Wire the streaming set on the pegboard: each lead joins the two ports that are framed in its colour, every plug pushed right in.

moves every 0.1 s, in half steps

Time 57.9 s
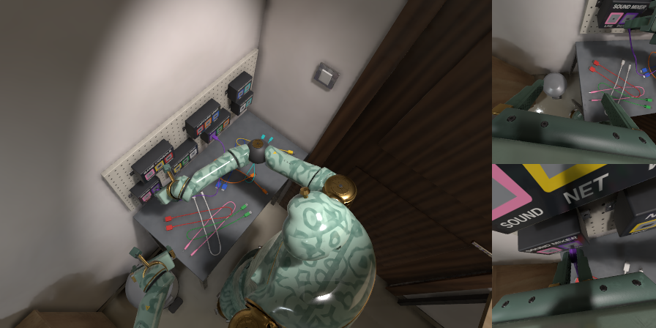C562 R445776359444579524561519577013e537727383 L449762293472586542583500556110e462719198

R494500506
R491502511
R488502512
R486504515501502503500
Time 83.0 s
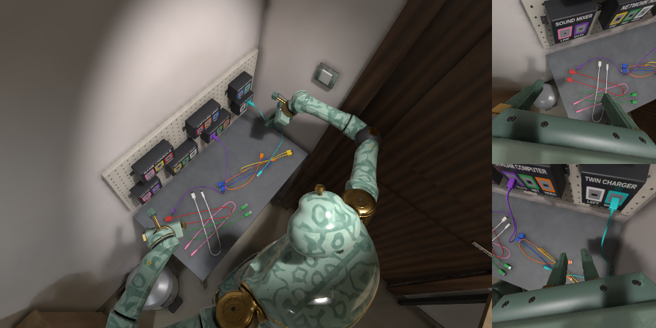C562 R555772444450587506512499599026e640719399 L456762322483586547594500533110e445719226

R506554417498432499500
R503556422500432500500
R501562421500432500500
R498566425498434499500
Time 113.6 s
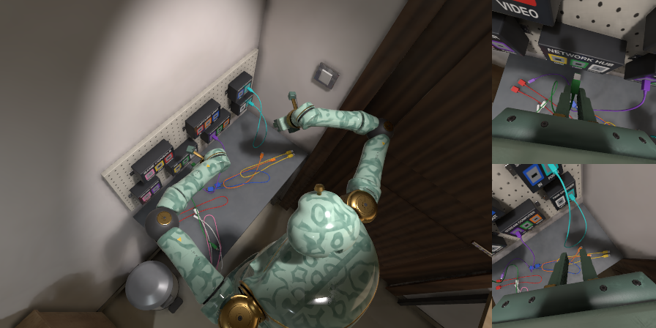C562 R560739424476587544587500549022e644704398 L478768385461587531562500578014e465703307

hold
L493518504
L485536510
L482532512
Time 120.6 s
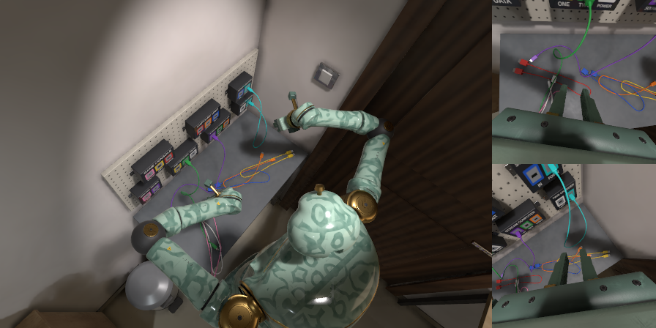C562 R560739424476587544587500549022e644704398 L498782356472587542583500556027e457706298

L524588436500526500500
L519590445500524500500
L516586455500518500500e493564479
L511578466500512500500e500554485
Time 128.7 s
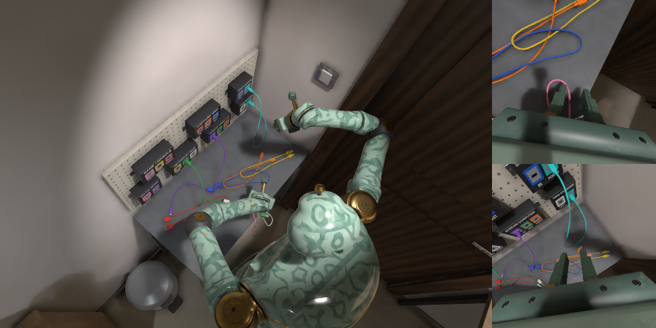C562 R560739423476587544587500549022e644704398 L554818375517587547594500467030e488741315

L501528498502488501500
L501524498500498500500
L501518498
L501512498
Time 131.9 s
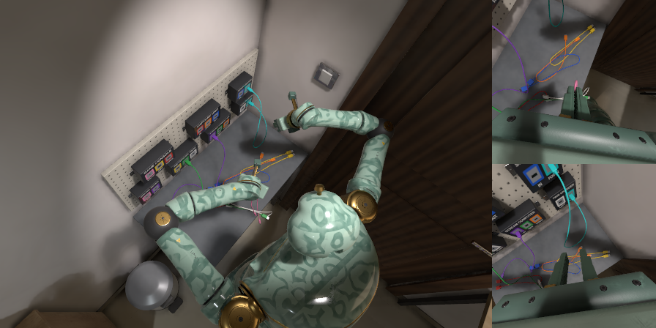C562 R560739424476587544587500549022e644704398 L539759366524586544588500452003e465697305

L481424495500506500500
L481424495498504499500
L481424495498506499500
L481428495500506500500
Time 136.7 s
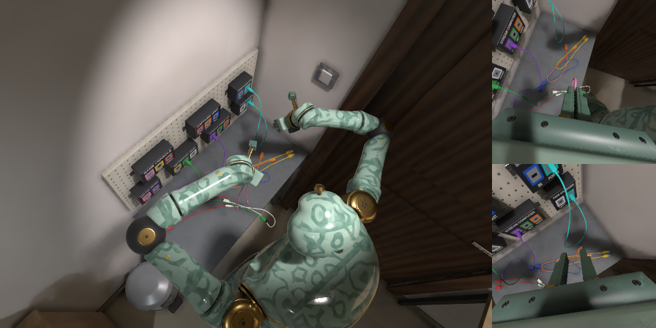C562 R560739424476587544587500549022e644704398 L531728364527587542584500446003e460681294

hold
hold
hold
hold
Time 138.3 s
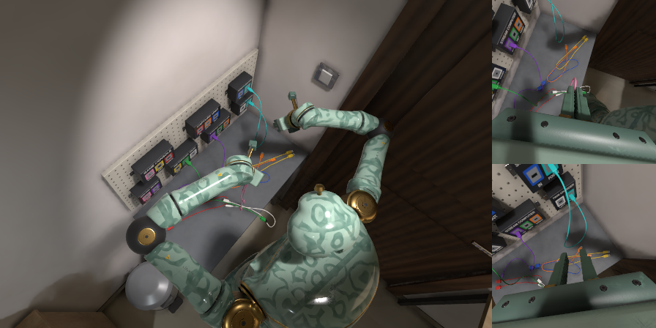C562 R560739424476587544587500549022e644704398 L531728364527587542584500446003e460681294

hold
hold
hold
hold
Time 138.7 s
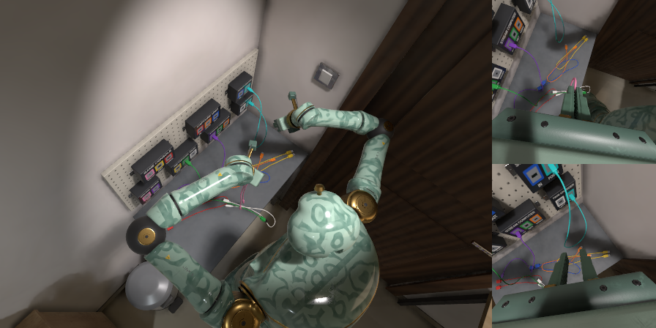C562 R560739424476587544587500549022e644704398 L531728364527587542584500446003e460681294

hold
hold
hold
hold
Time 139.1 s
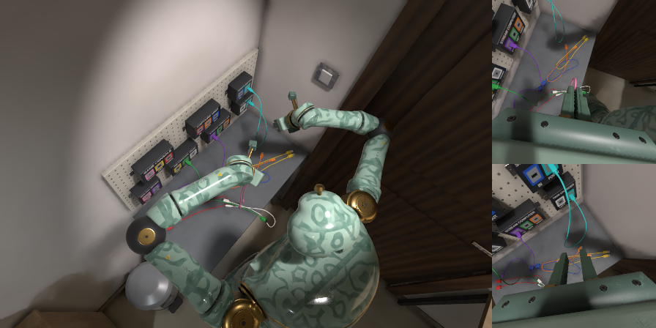C562 R560739424476587544587500549022e644704398 L531728364527587542584500446003e460681294

hold
hold
hold
hold
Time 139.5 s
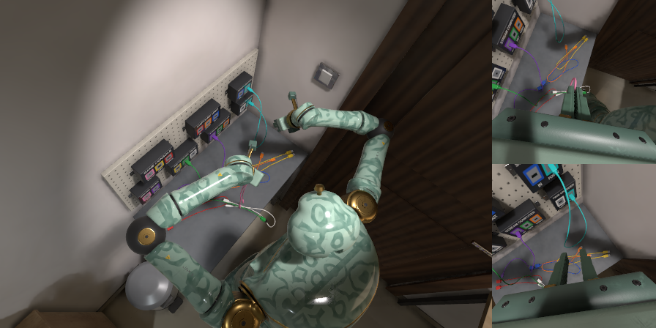C562 R560739424476587544587500549022e644704398 L531728364527587542584500446003e460681294

hold
hold
L476504483500472500500
L451508468500442500500
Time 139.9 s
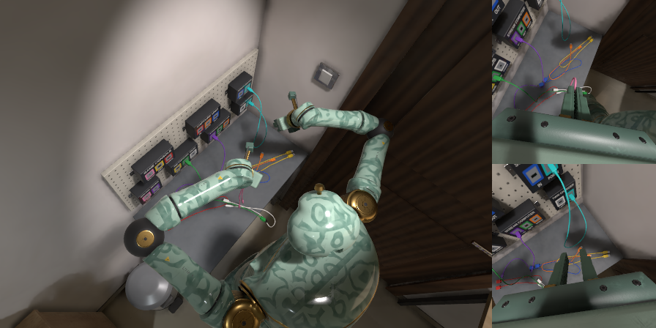C562 R560739424476587544587500549022e644704398 L527729362521587546591500459003e460680292

L443508459500432500500
L443514458499434502500
L446528461499438502500
L448544463499442502500
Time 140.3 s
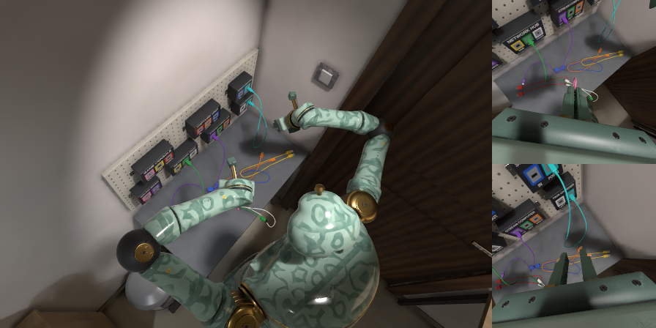C562 R560739424476587544587500549022e644704398 L515734353497586550600500506003e461669283

L456558465498454499500
L463568469498464499500
L462574471500474500500
L460570471500482500500
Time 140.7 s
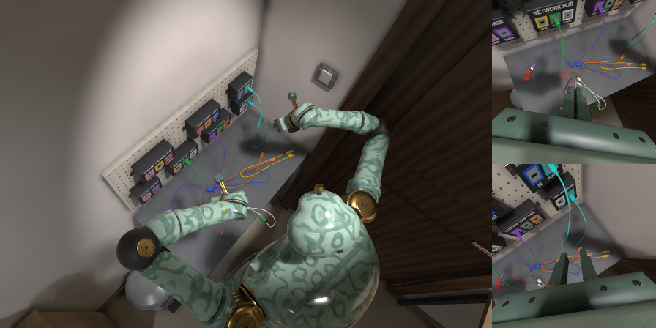C562 R560739424476587544587500549022e644704398 L506750346485587548595500530003e460670283

L453564468500488500500
L448558469500492500500
L444554468500494500500
L445554466
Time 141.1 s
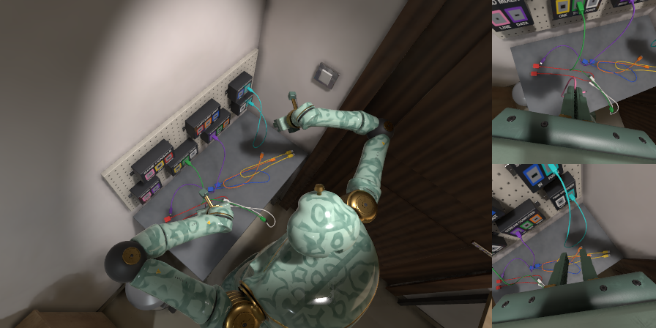C562 R560739424476587544587500549022e644704398 L494763340482587547593499536003e452681278

L447554465
L447556465500498500500
L450558464e467568439
L454556463e467586423
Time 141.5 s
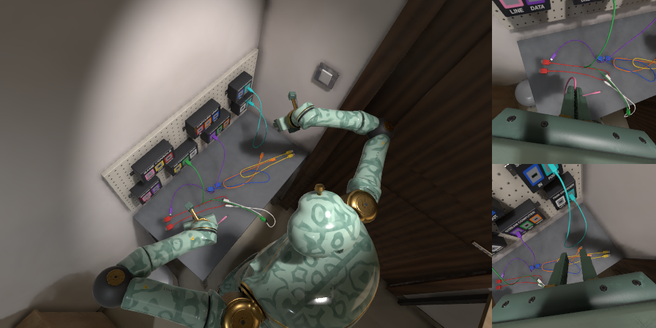C562 R560739424476587544587500549022e644704398 L482776332482587547593499537003e444694265

L454558463e475584417
L455560461e489574420
L457560461e496562422
L459562460500498500500e503550435
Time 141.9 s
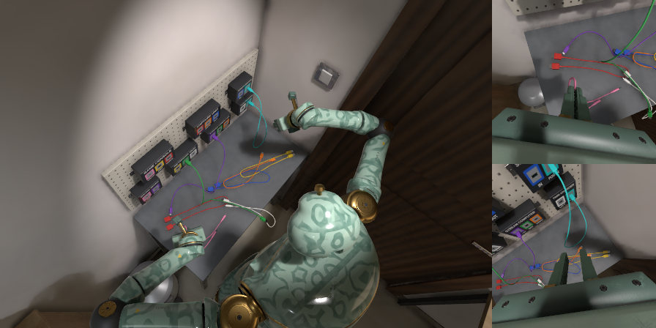C562 R560739423476587544587500549022e644704398 L472789323482587546593500537003e441711248

L465566459e506544441
L467568460500496500500e510544449
L469568461e510536455
L473568462502496501500e508526469
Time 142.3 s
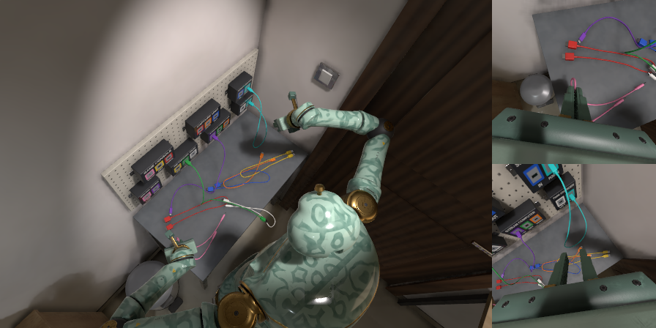C562 R560739423476587544587500549022e644704398 L465805314481587546592500539003e442720237

L478568465502494501500
L482564468500494500500
L486556474500494500500
L491544481500494500500
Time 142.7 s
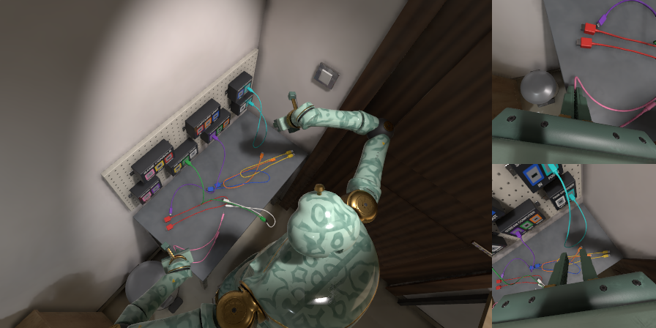C562 R560739423476587544587500549022e644704398 L461818308478586545590500543003e444726233

L496530491
L501516498500498500527
hold
L500500500
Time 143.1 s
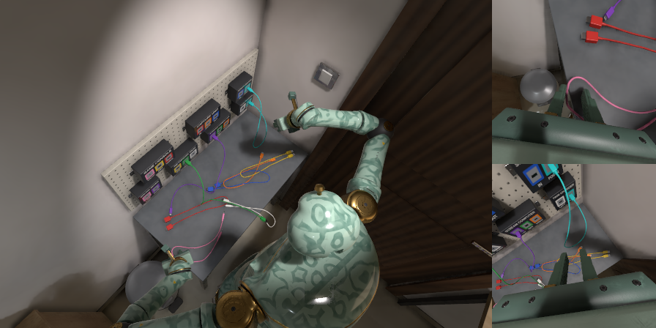C562 R560739424476587544587500549022e644704398 L461822307478586545590500544030e444728234

hold
L500494500
L500470500
L500444500
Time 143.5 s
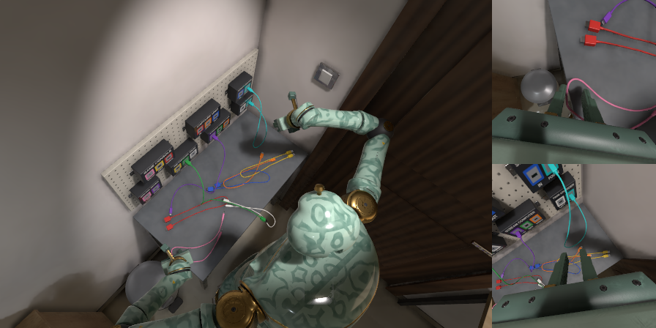C562 R560739424476587544587500549022e644704398 L461817307478586545590500544030e444727233

L501428498
L502428499
L502454501
hold
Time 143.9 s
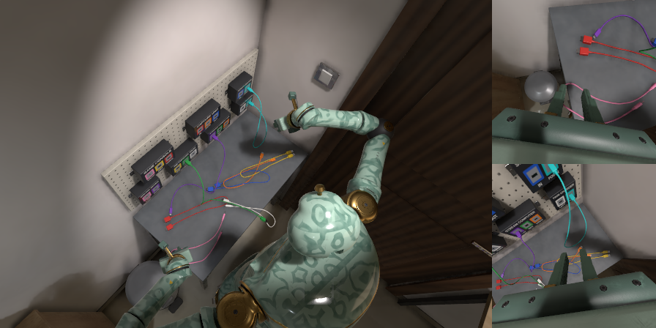C562 R560739423476587544587500549022e644704398 L461805307478586545590500545030e445721227

hold
hold
R490518476500476500492 L496458507500494500500
R482540454500452500500 L491416518500484500500
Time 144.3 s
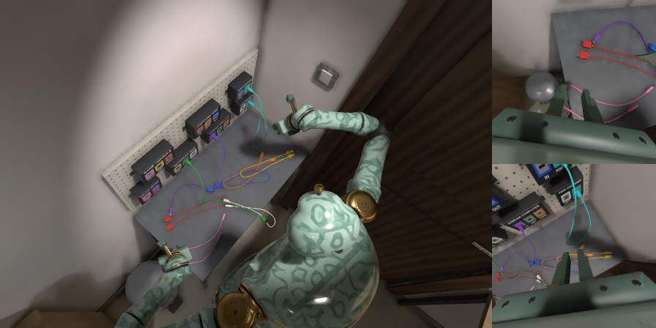C562 R558742420471587540581500559014e645705398 L460799308476586544588500548030e445720226

R479546447500440500500 L484408535498464499500
R477546446499434502500 L479414548498448499500
R476544450499432502500 L476426556499454502500
R478542451500430500500 L479442552499468502500
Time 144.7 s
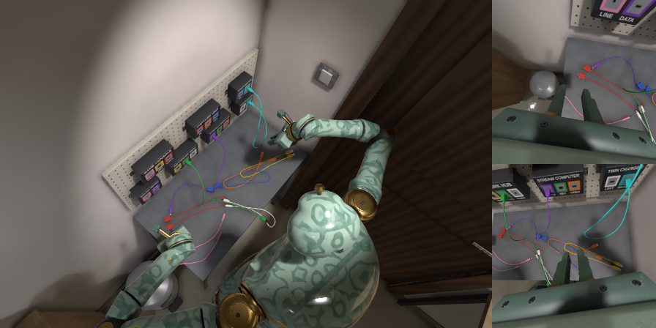C562 R553752409455587521542500591014e649710396 L456782319464587534569500573030e442714237

R483538450500430500500 L488466530500484500500
R485536450500432500500
R486534453499432502500
R487536455500430500500
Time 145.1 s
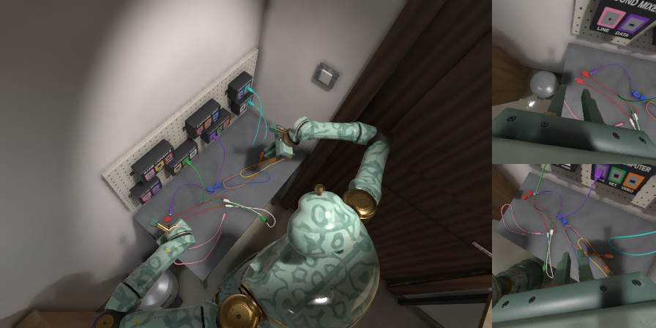C562 R550761398450587496491500600014e649714396 L455779321462587533565500576030e441712242

R489536456500430500500e474512512 L502500501
R489534456500430500500e469510514
R491532458500432500500
R493532459500432500500
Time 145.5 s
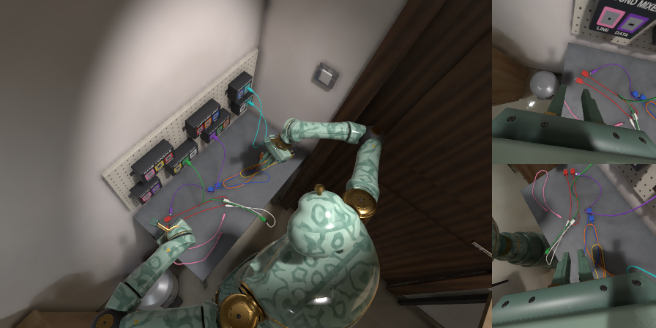C562 R547768389460587471442500582014e643717399 L455779321462587533565500576030e441712243

R495534459500432500500
R494534461502432501500
R494534461502432501500
R496534462500430500500
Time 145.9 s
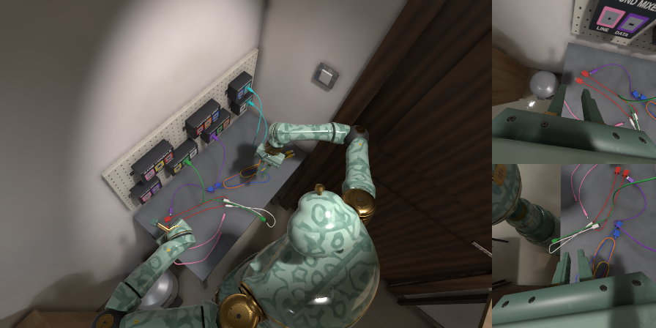C562 R546776380480587455409500541014e631722402 L455779321462587533565500576030e441712243

R497536464500432500500
R495536464500432500500
R495536464500432500500
R495538465500432500500
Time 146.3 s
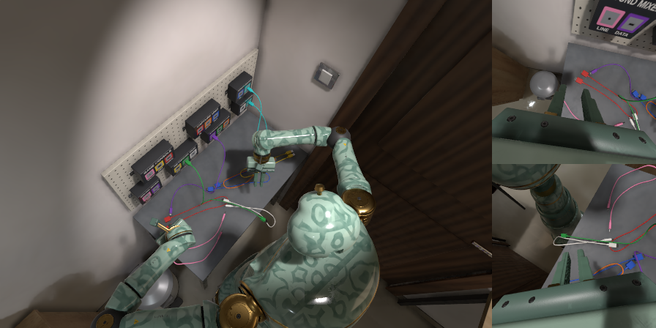C562 R545784372505586450401500490014e616728403 L455779321462587533565500576030e441712243

R497540466502434501500e427518495
R495540465502434501500
R495544465502432501500
R493548465500432500500
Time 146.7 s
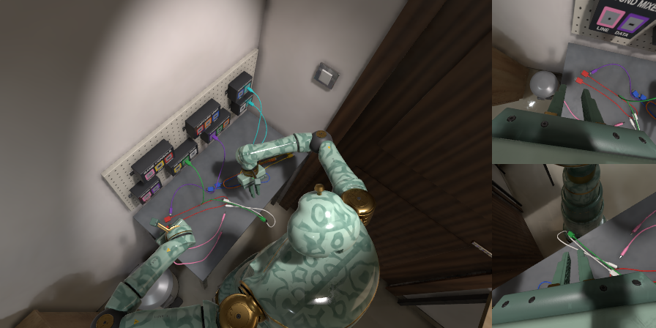C562 R544794364530587459419500441014e599733401 L455779321462587533565500576030e441712243

R492550467500436500500
R492552469500440500500
R493554473501454502500
R494554478501468502500
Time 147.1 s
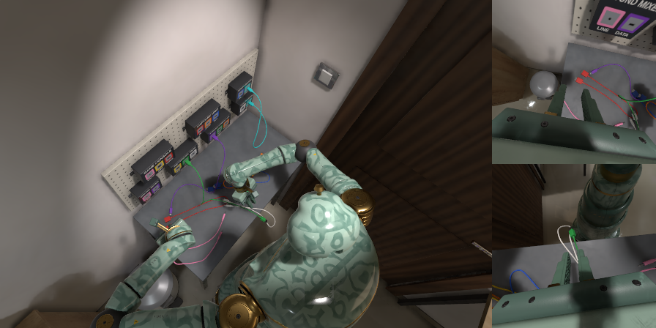C562 R542806358543586474449500414014e586740394 L455779321462587533565500576030e441712243

R497532489
R499510496500496500500
hold
hold
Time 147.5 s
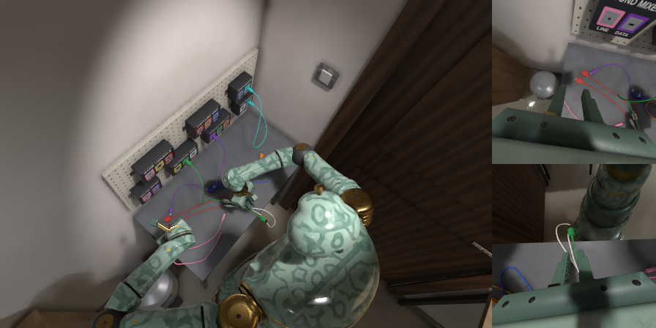C562 R542809357544586476453500412014e584743392 L455779321462587533565500576030e441712242

R508524492500494500500
R515548483500488500500
R515544483500486500500
R511532489502486501500
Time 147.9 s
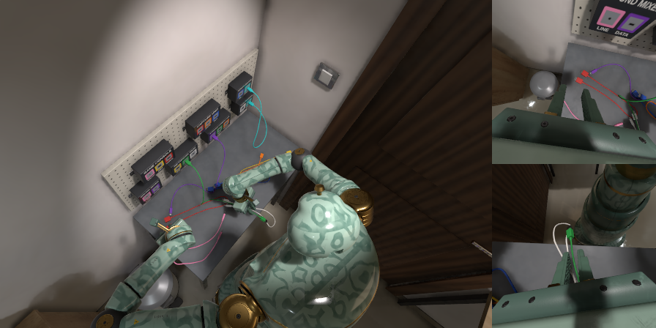C562 R544817354546586480461500408014e584748389 L455779321462587533565500576030e441712242

R505528495501490502500
R501528498
R500522500500500500500
R501518498
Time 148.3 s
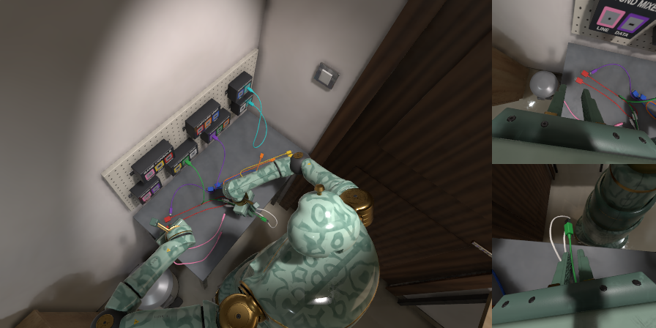C562 R545823354547586482463500407014e584752386 L455779321462587533565500576030e441712242

R501512498
R500508500
hold
R502508501499500502485
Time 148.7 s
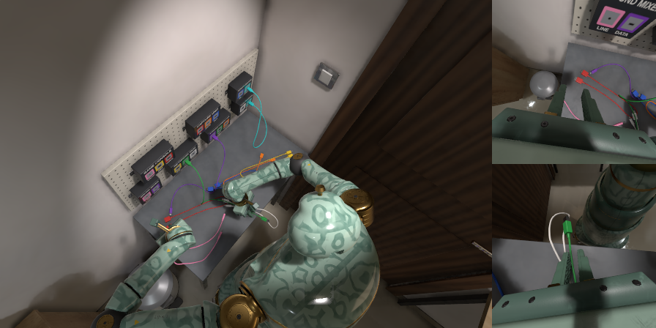C562 R544823354547586482463500407014e583753386 L455779321462587533565500576030e441712243

hold
hold
hold
hold
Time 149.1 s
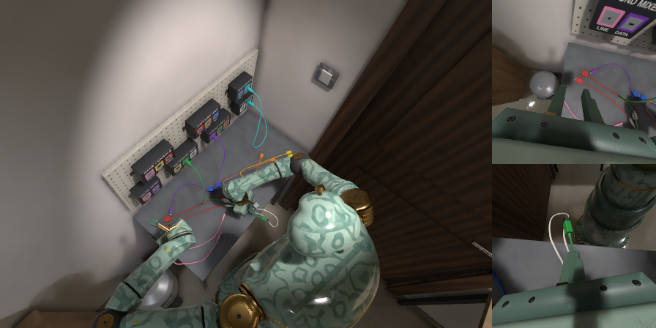C562 R545823354547587482463501407000e584753386 L455779321462587533565500576030e441712243

hold
hold
R493506496
R484506498
R473506499499494502500
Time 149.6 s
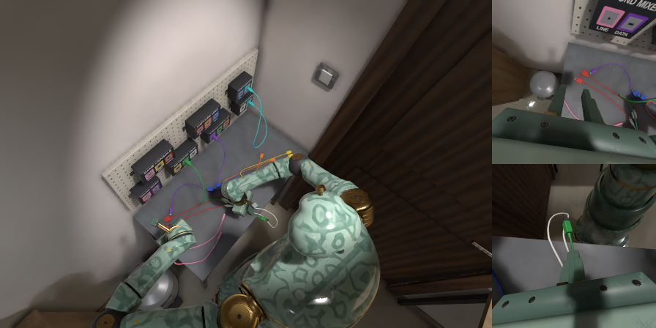C562 R543823354547586482464500407000e582753385 L455779321462587533565500576030e441712243

R466506501499488502500
R462506502499482502500
R459506499499478502500
R456506494501476502500
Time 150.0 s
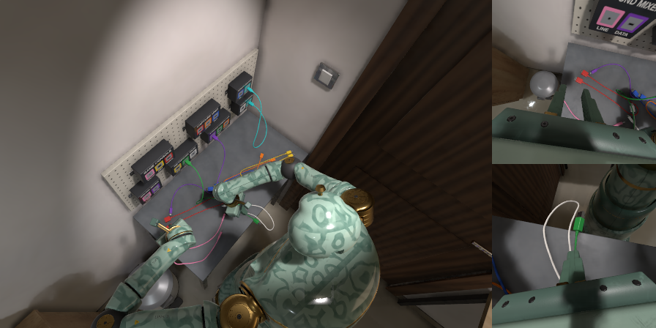C562 R536823354550586488478500403000e574752381 L455779321462587533565500576030e441712243

R455504492501474502500
R456506488499472504500
R462506486499474504500
R471506486499478504500
